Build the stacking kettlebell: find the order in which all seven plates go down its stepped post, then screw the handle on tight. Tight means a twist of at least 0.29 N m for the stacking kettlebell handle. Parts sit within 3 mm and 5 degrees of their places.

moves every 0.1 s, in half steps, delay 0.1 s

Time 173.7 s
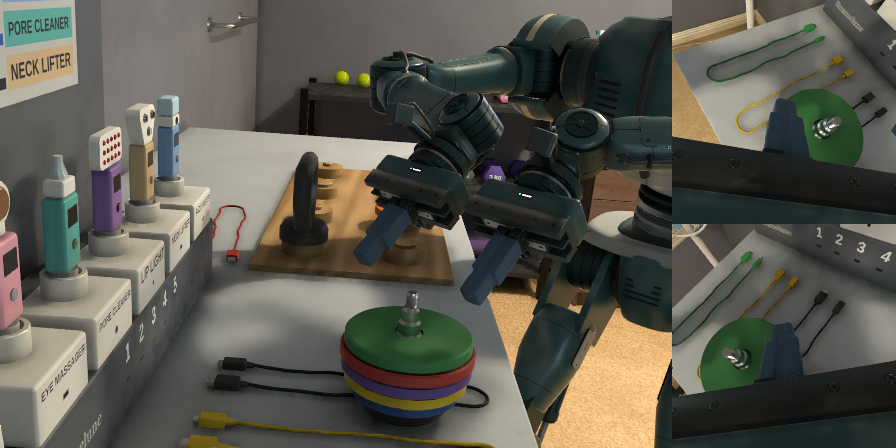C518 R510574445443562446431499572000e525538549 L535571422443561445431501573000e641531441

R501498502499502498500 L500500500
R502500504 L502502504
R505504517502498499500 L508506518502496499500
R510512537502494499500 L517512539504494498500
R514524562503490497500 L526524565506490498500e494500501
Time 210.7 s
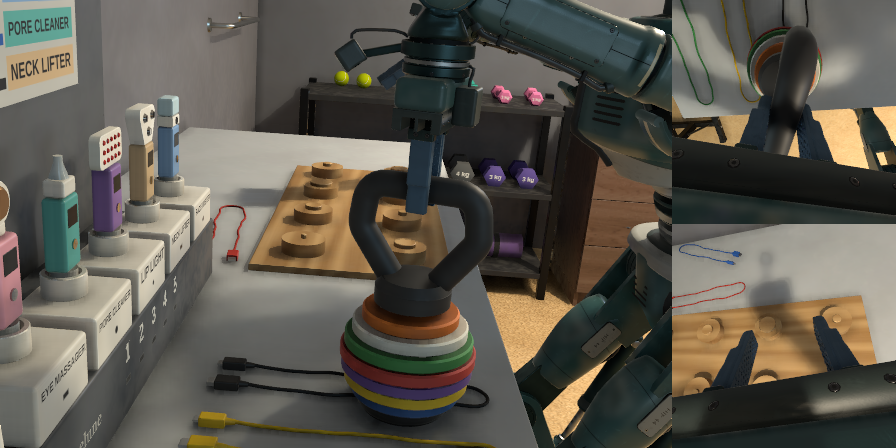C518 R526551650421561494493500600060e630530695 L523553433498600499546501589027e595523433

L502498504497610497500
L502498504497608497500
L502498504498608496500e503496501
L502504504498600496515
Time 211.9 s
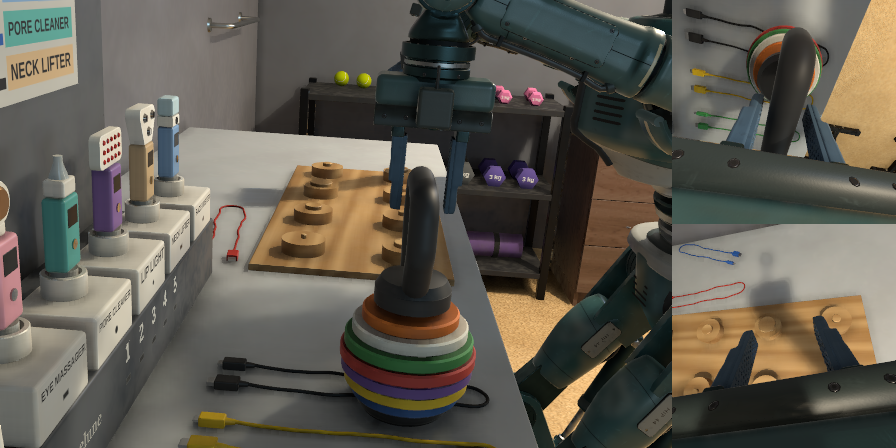C518 R526551650421561494493500600060e630530695 L523553434499600499600501491042e595523433

L492446501
L484448503499500498483
L473466503
L462490503500500500479
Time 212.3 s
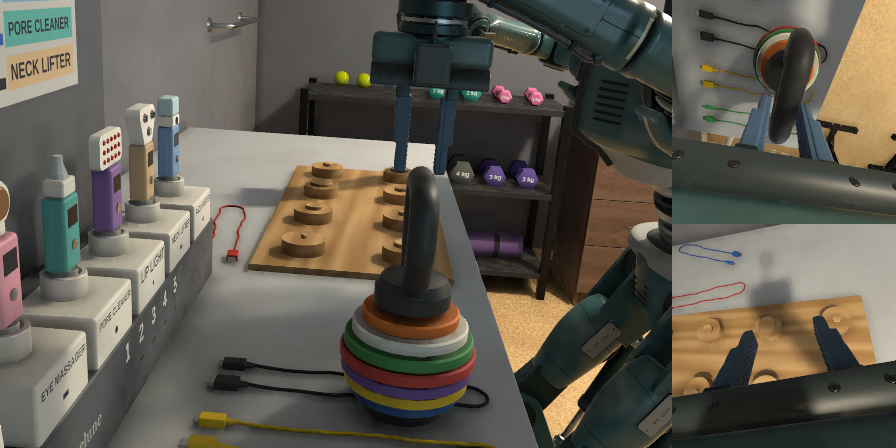C518 R526551650421561494493500600060e630530695 L521543434499600499600501492023e591519435

L458504503
L461512506500500500489
L474524511
L491536515
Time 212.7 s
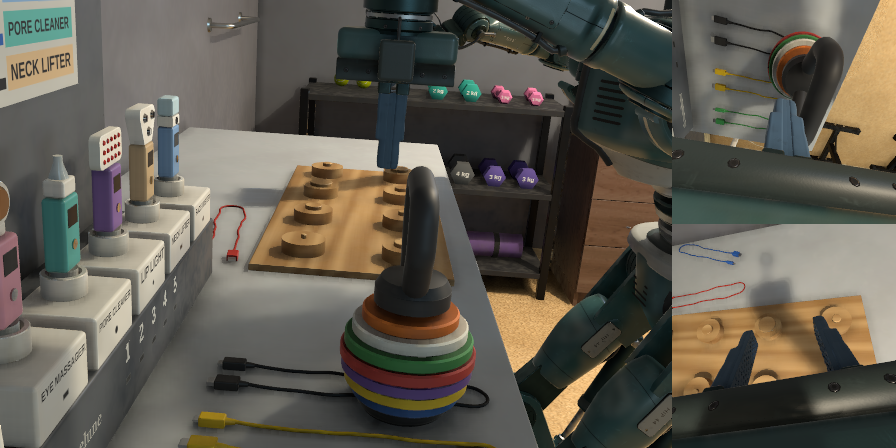C518 R526551650421561494493500600060e630530695 L513544436499600499600501492000e584517440

L502538514
L506532513
L505520507
hold
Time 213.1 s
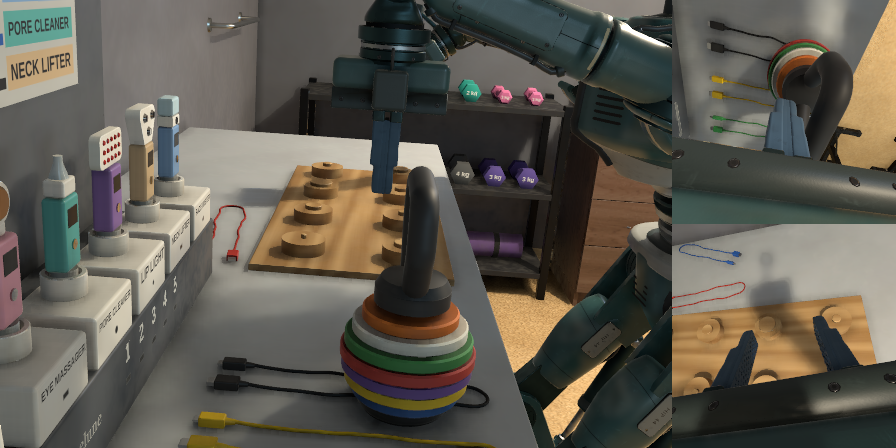C518 R526551650421561494493500600060e630530695 L513551438499600499600501492000e585520439

hold
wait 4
L499502498
hold
hold
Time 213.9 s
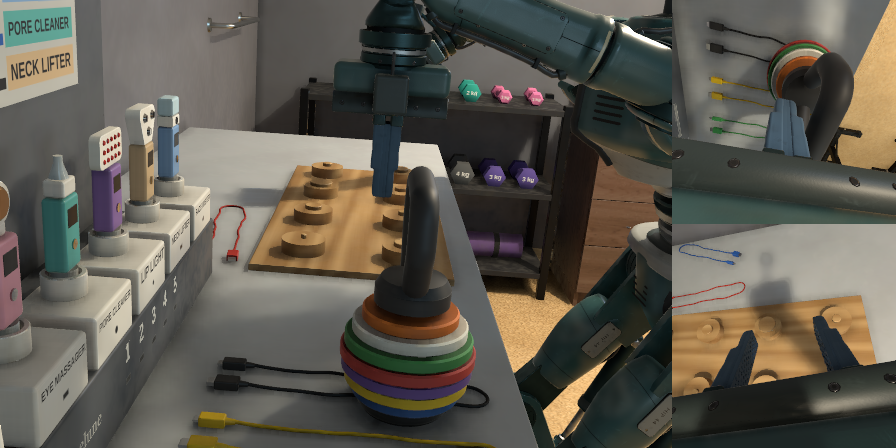C518 R526551650421561494493500600060e630530695 L513551438499600499600501492000e585521439

hold
L517498519
L537498536500498500500
L565500531500496500500
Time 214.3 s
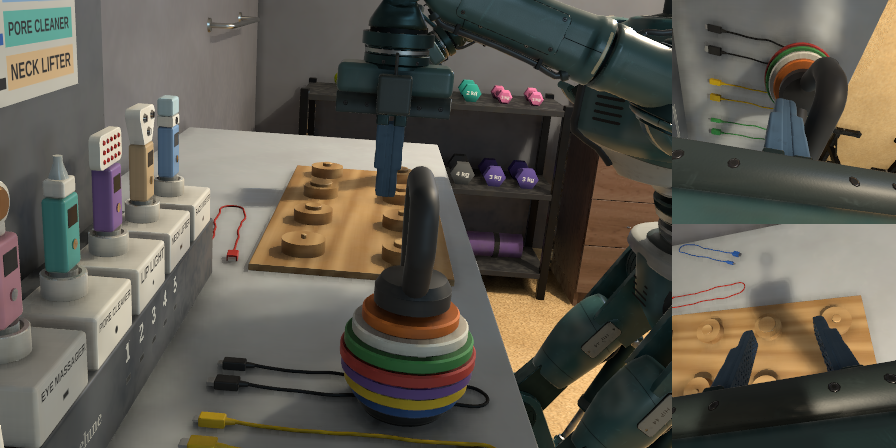C518 R526551650421561494493500600060e630530695 L515551441499600499600501492000e586521438

L583500510500494500500
L588500471501494497500
L567500434500494500500
L518502411500494500500
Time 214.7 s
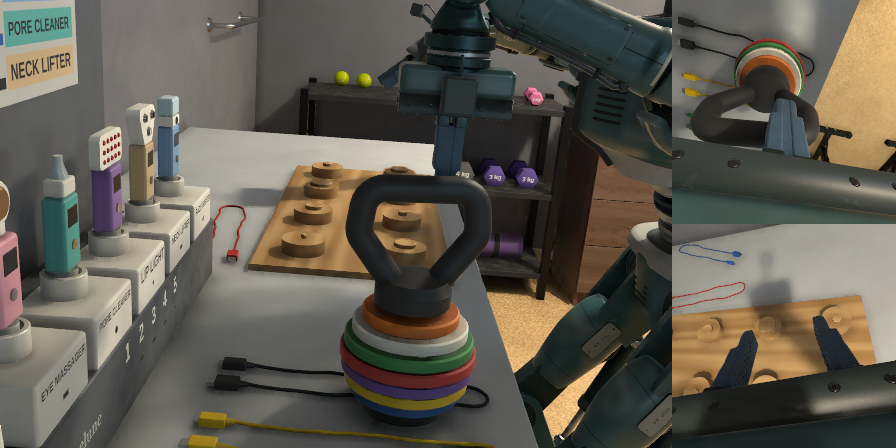C518 R526551650421561494493500600060e630530695 L531551439499600498600501496000e599524431

L477502406499492498500e480488509
L434502437502494499500e438476527
L410500478500494500500
L411500530498494501500
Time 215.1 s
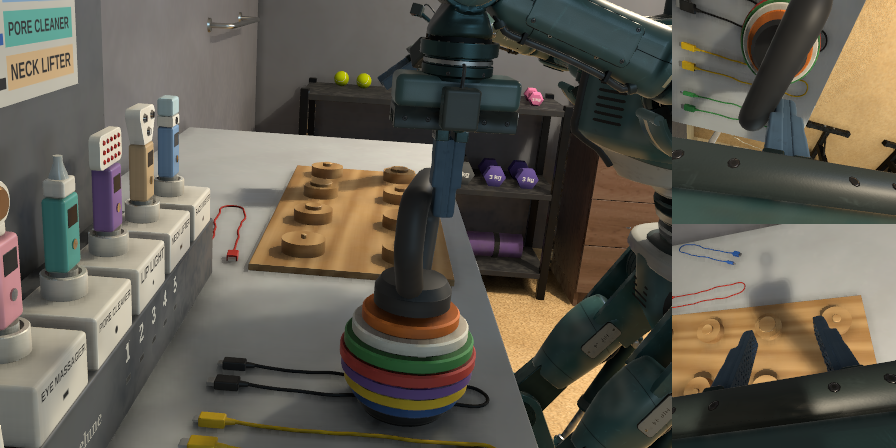C518 R526551650421561495493500600060e630530695 L524552424499600500600501500000e597523432

L432502569498494501500
L482500590498494501500
L525500594499496503500
L569500559500494500500
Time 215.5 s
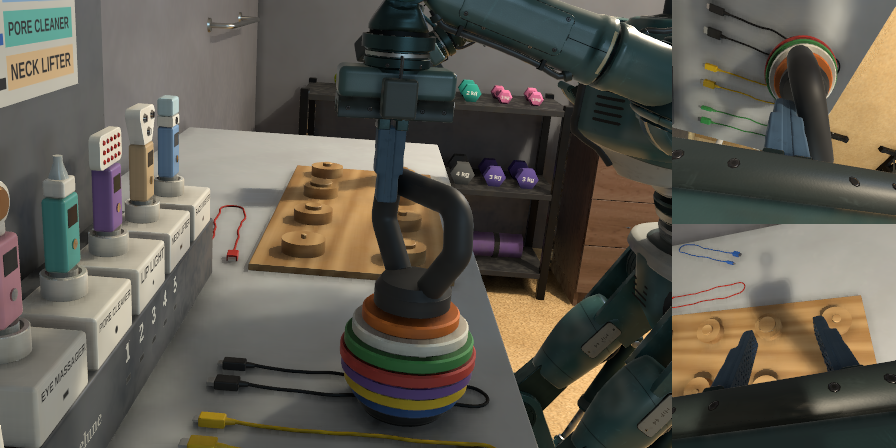C518 R526551650421561494493500600060e630530695 L515552438499600499600501504000e586521438

L592500517500494500500
L588500466502494499500
L561498430502494499500
L511502410502494499500
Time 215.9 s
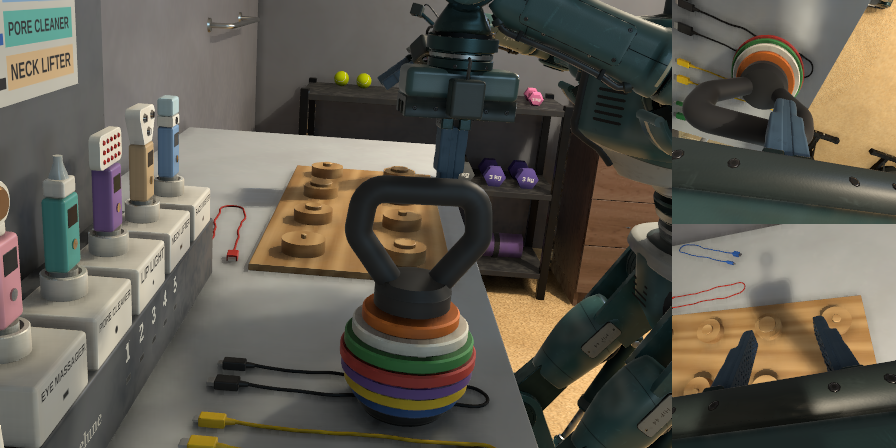C518 R526551650421561494493500600060e630530695 L531552438498600498600502508000e600524431

L469502409500494500500
L428502444500494500500
L407502486499494498500
L414502537497494499500
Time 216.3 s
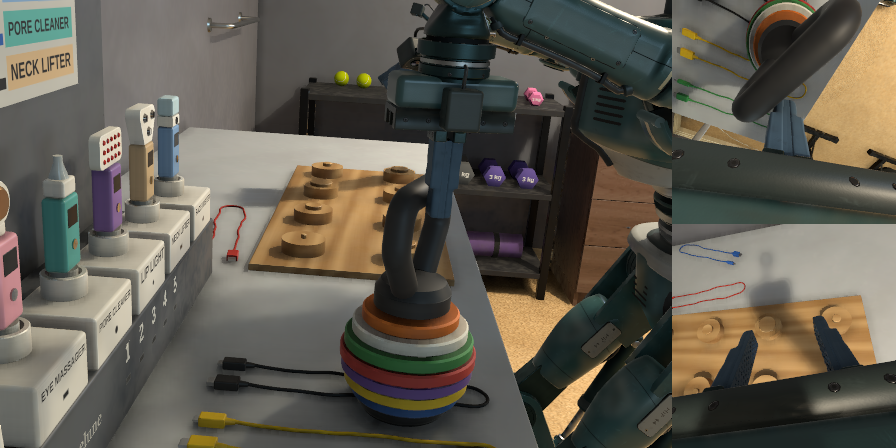C518 R526551650421561494493500600060e630530695 L523552424499600500599501513000e597523432

L441502576498494501500e454488529
L488500594499496503500
L533500591499496503500
L576500550500494500500
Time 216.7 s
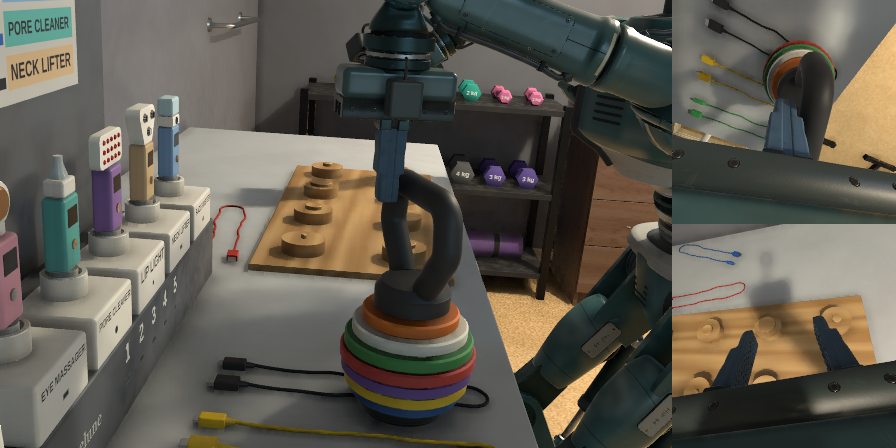C518 R526551650421561494493500600060e630530695 L515552439499600498599501516000e586521438

L595500507502492499500
L583500460502494499500
L553500425500494500500
L506502408500494500500
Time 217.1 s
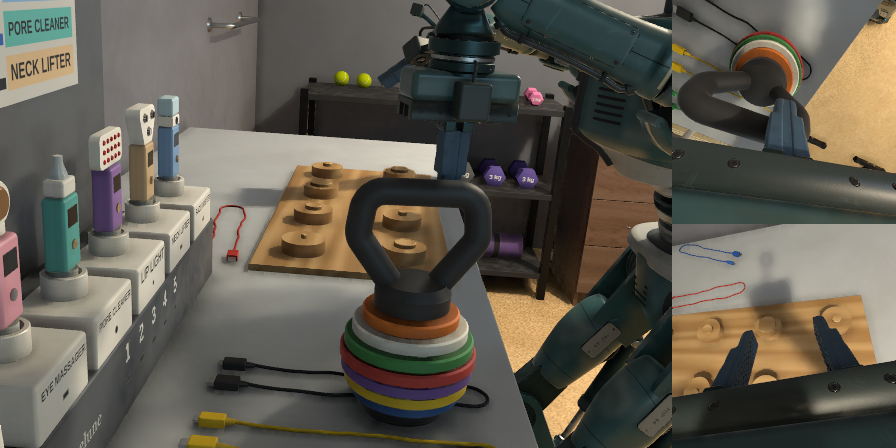C518 R526551650421561494493500600060e630530695 L531552438498600498598502520000e601524430

L462502412502494499500
L423502453499494498500
L404502494497494499500
L419502544498494501500
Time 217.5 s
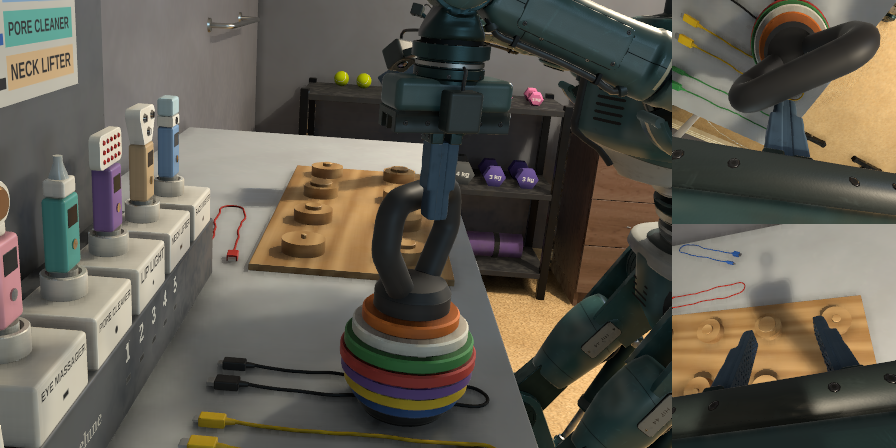C518 R526551650421561494493500600060e630530695 L522552424499600499597501525000e595523433

L450500580498494501500
L495498596499496503500e507500497
L540498587499496503500
L580500544501494502500
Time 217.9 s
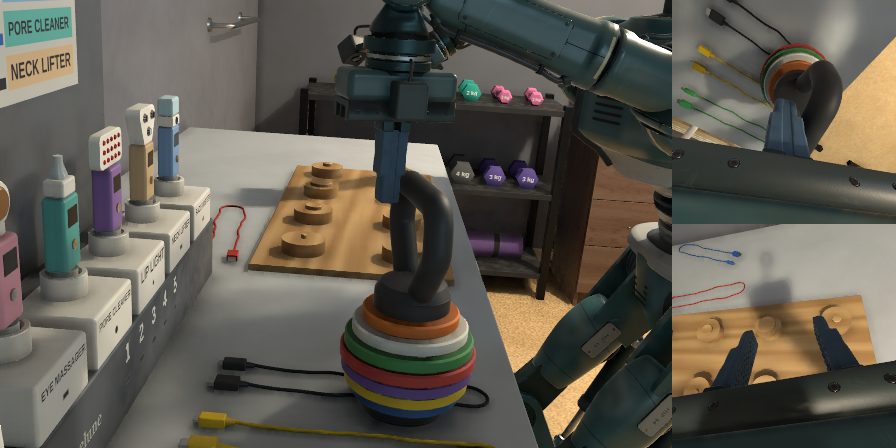C518 R526551650421561494493500600060e630530695 L515553440499600498596502528000e586522438

L596500500502492499500
L582502458
L553500431502494499500
L520502426
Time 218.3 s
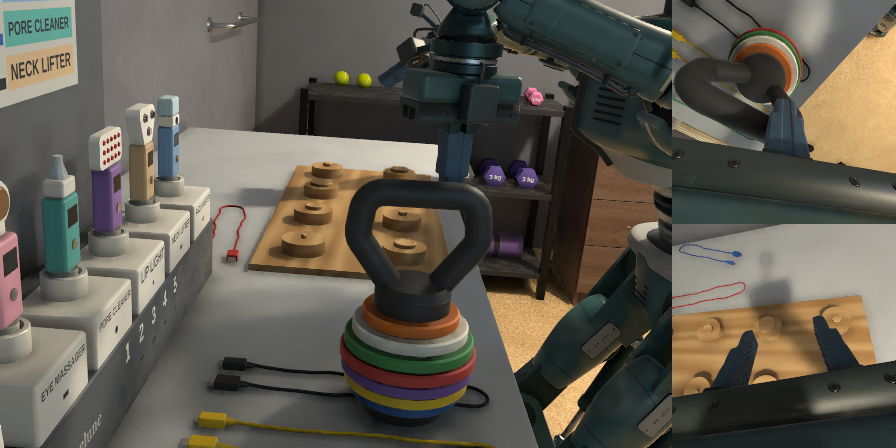C518 R526551650421561494493500600060e630530695 L532553438498600498595502532000e601525430

L497502438500496500500
L489500465
hold
hold
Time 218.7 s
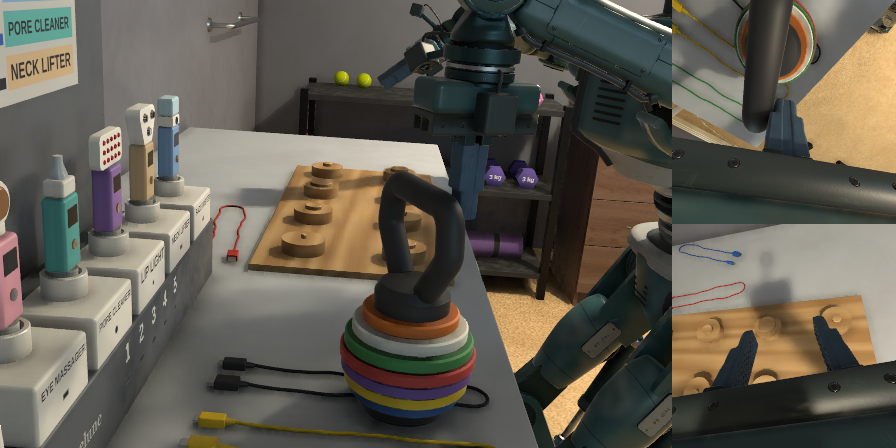C518 R526551650421561494493500600060e630530695 L532553427499600499594502535000e603525429

hold
L502484504
L503468507499500498514
L500458511501500497508
L495458513502498499520e486478508
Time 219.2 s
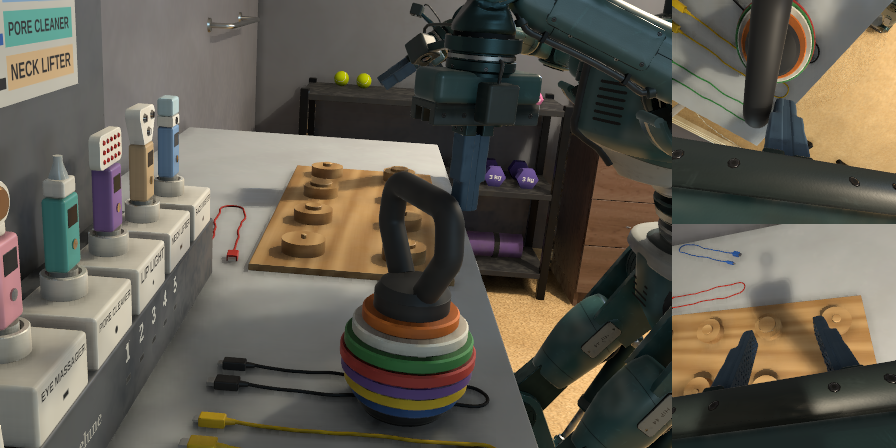C518 R526551650421561494493500600060e630530695 L532550428499600498594502535000e602524430

L485472515
L475486513500500500527
L471496513
L471500513500500500522
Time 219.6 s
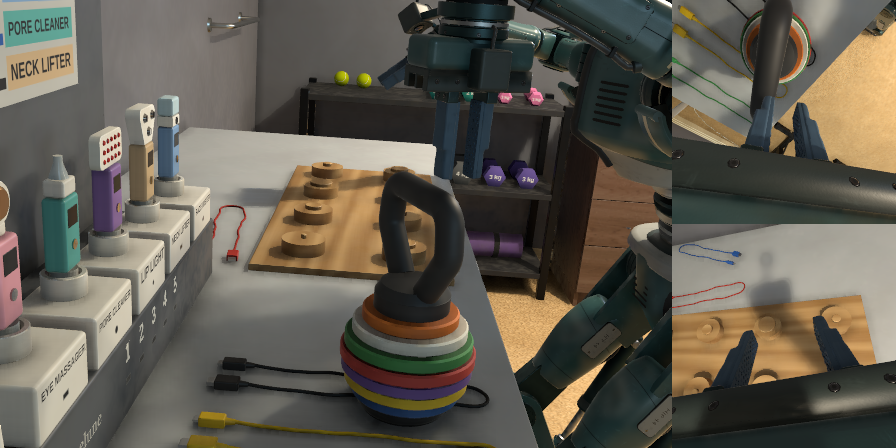C518 R526551650421561495493500600060e630531695 L530543431499600499594501535026e598521432

L472504512
L476512510
L485530506500500500494
L494544502500500500491
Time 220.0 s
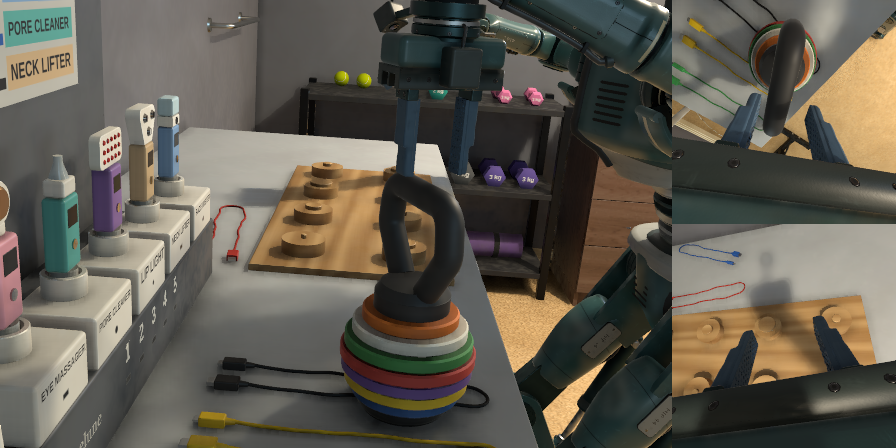C518 R526551650421561494493500600060e630531695 L524544433499600499594501535048e593520434

L498544501
L500536500
L500520500
hold
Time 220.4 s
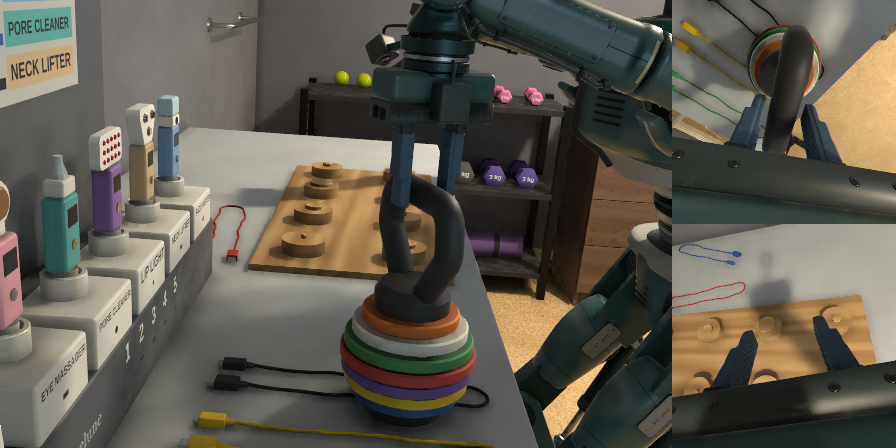C518 R526551650421561494493500600060e630531695 L523553434499600499594501535039e595523433

hold
L500500500500500500476
hold
hold
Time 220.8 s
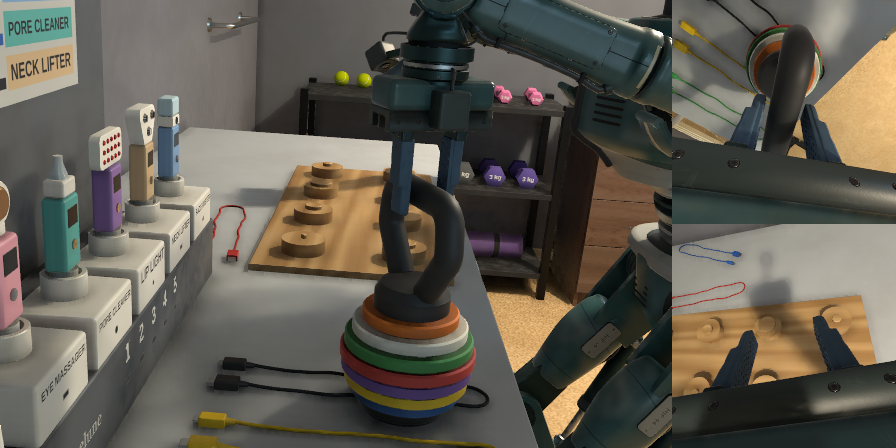C518 R526551650421561494493500600060e630531695 L523554434499600499594501535034e595523433

hold
L503500501500504500500
L503500501499518498500
L503500501499534498500
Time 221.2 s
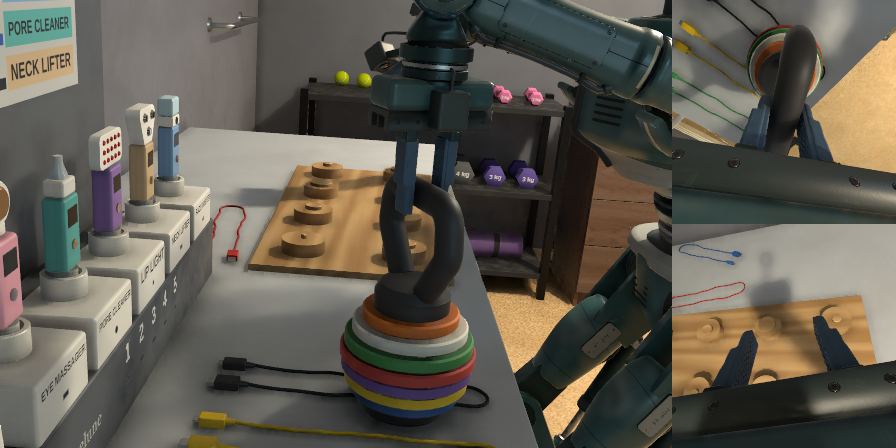C518 R526551650421561494493500600060e630531695 L523554433499600499594501535027e595523433

L503500501499546498500
L503500501499548498500
L503500501499546498500
L503500501499540498500
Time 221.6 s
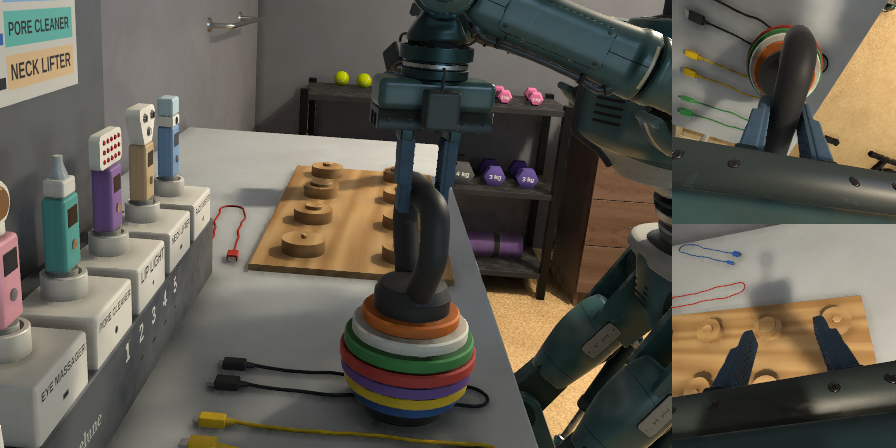C518 R526551650421561494493500600060e630531695 L523554434499600499600501507027e595523433

L503500501499534498500
L503498501499528498500
L503498501499522498500
L503498501499518498500
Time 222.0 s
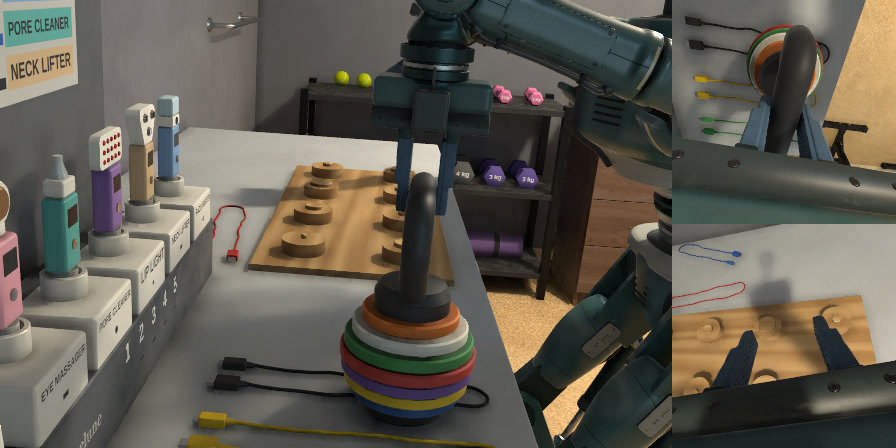C518 R526551650421561494493500600060e630531695 L523554434499600499598501482027e595524433

L503498501499514498500
hold
hold
L503498501499504498523
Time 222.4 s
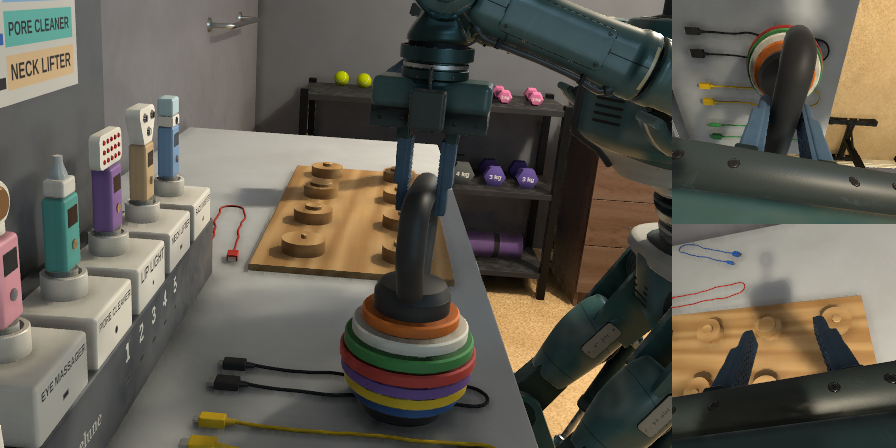C518 R526551650421561494493500600060e630531695 L523554434499600499597501475027e595524433

hold
hold
hold
hold
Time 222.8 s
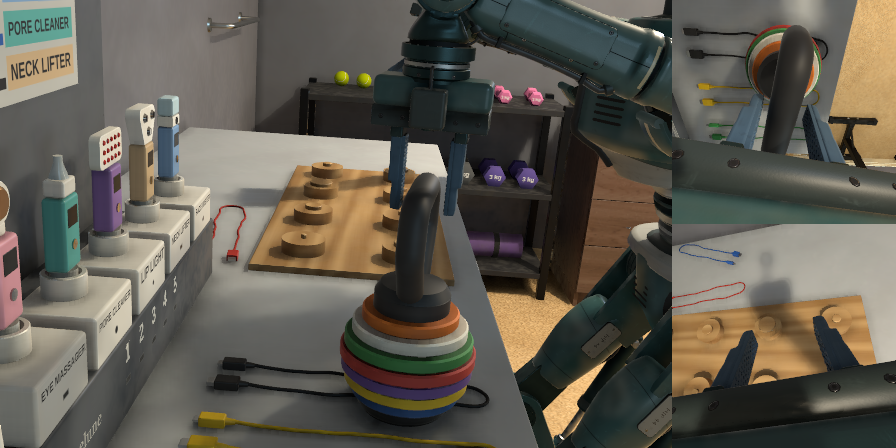C518 R526551650421561494493500600060e630531695 L523553434499600499597501474047e595523433

hold
L500498500
L500484500
L500466500
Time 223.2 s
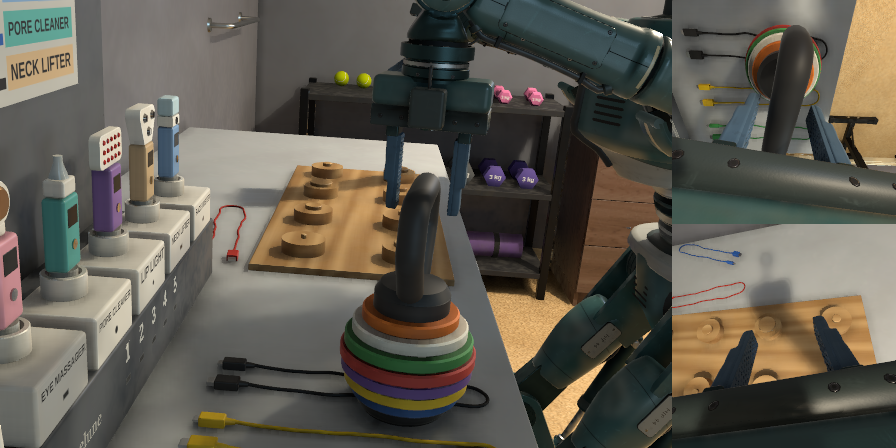C518 R526551650421561494493500600060e630531695 L523553434500600499596500474050e595523433

L503446503499500503500
L507438506496500506506
L519446514490500513500
L530460520485500520512
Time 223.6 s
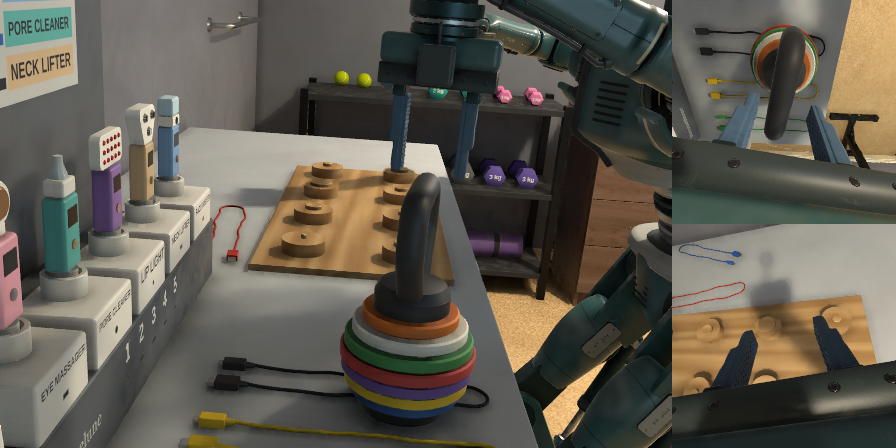C518 R526551650421561494493500600060e630531695 L524542435496600497596503473055e594521434

L542476526483500527500
L546484530480500530507
L546486530480500530500
L545486533480500530507
